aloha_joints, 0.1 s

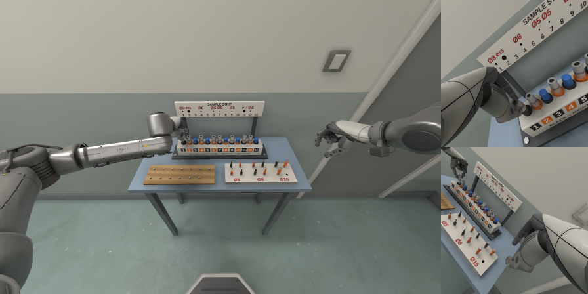R joints 16 107 -21 121 -91 29 -163, 511 -359 231, 19 7 -98, 92 34 21, 17, tips 15 28 134, 17 73 135, 7 47 80, -11 44 72. L joints 57 55 -69 111 23 -68 81, 718 195 121, 23 1 -97, -97 0 -23, 6, tips 16 -34 134, 17 -64 135, 7 -49 68, -11 -46 60. Torso joints 723. Base. Head 0 43. Camera 138 -2 594, 72 0 -69, 0 -100 0
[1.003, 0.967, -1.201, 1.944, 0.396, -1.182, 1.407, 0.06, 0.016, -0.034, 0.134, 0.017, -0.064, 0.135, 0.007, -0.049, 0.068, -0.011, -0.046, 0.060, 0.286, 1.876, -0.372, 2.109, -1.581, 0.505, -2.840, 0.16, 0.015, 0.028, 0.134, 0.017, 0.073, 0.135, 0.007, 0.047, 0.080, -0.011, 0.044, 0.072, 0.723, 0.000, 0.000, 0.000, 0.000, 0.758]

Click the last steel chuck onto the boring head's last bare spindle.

[0.996, 0.962, -1.201, 1.940, 0.375, -1.179, 1.415, 0.00, 0.017, -0.045, 0.131, 0.018, -0.053, 0.132, 0.007, -0.049, 0.068, -0.011, -0.046, 0.060, 0.285, 1.876, -0.372, 2.109, -1.579, 0.503, -2.842, 0.16, 0.015, 0.028, 0.134, 0.016, 0.074, 0.135, 0.006, 0.047, 0.080, -0.011, 0.044, 0.072, 0.723, 0.000, 0.000, 0.000, -0.001, 0.756]
